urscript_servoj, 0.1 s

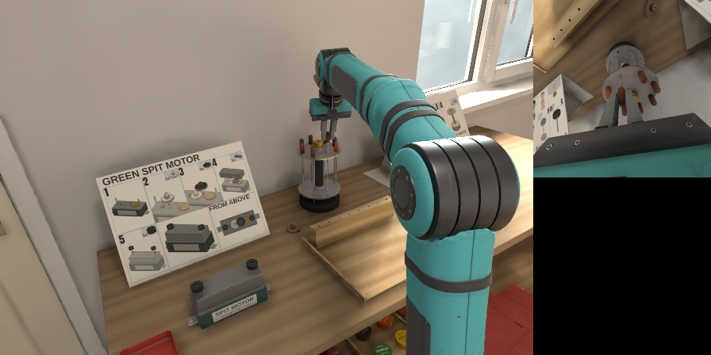R joints 15 6 82 0 74 0, 763 -187 269, 29 -7 -95, 26 97 0, 14. Base. Camera -115 295 651, 85 -27 -46, -34 -94 -8
servoj([0.2614, 0.1085, 1.4365, 0.0058, 1.2888, -0.0017])
rq_move(224)
set_base([0.000, 0.000, 0.0000])

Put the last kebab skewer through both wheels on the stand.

servoj([0.2597, 0.1037, 1.4982, 0.0015, 1.2288, -0.0001])
rq_move(255)
